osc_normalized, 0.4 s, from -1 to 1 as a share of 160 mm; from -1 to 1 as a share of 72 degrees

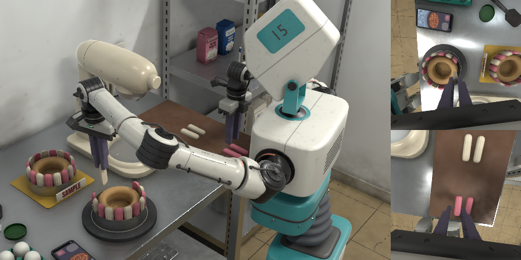R 326 -178 81, 1 2 -100, -19 -98 -3, 28. L 540 289 180, -2 -7 -100, 100 1 -2, 12. Camera -344 1414 1204, 38 -75 -54, -88 -47 3

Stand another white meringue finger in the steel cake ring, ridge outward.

[-0.013, -0.034, -0.134, -0.015, -0.001, 0.025, 0.56, 0.070, 0.082, 0.007, 0.050, -0.006, 0.125, 0.83]
